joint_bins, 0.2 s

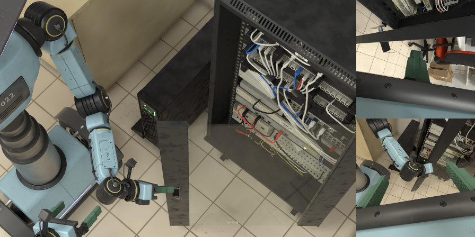R joints 55 35 -37 96 110 -85 103, 442 -86 1010, -17 84 -51, 83 41 39, 110. L joints 24 -2 -39 73 -47 -91 -31, 526 173 722, 54 68 -50, 64 5 77, 0. Torso joints 221. Camera 948 -221 2543, -28 30 -91, 76 65 -2

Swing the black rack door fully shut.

128 128 128 128 128 128 128 255 117 137 129 146 124 124 133 0 128
